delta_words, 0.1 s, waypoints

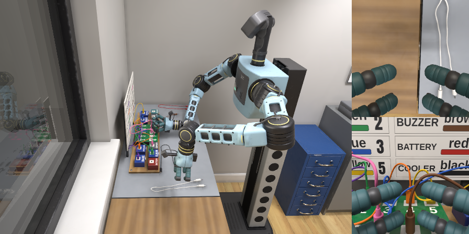R -123 767 1315, -99 -11 -6, -6 -1 100, 18, tips 19 -16 109, 19 18 108, -19 15 108, -19 -14 108. L 43 720 797, -12 99 -1, -6 0 100, 27, tips 19 22 109, 19 -21 109, -19 -22 109, -19 21 109. Base. Camera 854, 2 48 88, 100 -4 0

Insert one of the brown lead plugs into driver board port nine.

R right 20 tipnear 1 open 11t500493500i500504501m500507501r500491501 L open 1t500500500i500499500m500499500r500500500 B500500500
